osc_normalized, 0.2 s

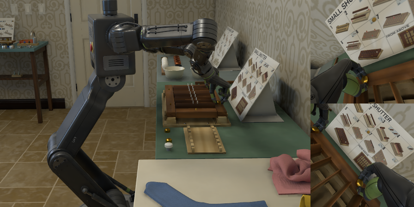R 481 -140 67, 1 1 -100, 100 4 1, 16, tips 13 31 124, 24 63 125, 6 60 124, -10 40 59, -21 40 53. L 546 111 69, 1 0 -100, -100 -4 -1, 17, tips 14 -30 124, 24 -63 126, 6 -60 125, -10 -40 59, -21 -40 54. Base. Camera -209 -1700 588, 23 93 -30, 97 -25 -2

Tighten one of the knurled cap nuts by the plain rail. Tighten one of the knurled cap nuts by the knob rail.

[0.005, 0.000, 0.005, -0.005, -0.004, -0.573, 0.98, 0.002, 0.007, -0.003, 0.000, 0.000, 0.000, 0.000, 0.000, 0.000, 0.001, 0.005, -0.010, -0.001, 0.004, -0.006, 0.007, 0.003, 0.001, 0.001, -0.007, -0.568, 0.97, 0.001, -0.012, -0.002, -0.003, 0.014, -0.006, 0.000, 0.006, 0.000, 0.001, -0.003, -0.008, -0.001, -0.005, -0.008, 0.000, 0.000, 0.000]
